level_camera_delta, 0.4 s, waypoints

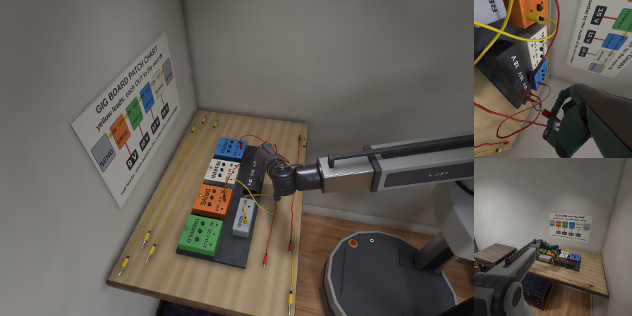R 121 719 698, 47 46 76, -85 -1 53, 0, tips 19 38 104, 22 58 104, 7 33 70, -8 28 64, -17 31 56. Base. Camera 902, -1 72 69, 100 1 0

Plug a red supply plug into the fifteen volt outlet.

R453555521515490490500t502514490i499490495m500500500r500500500l501500501 B500500500
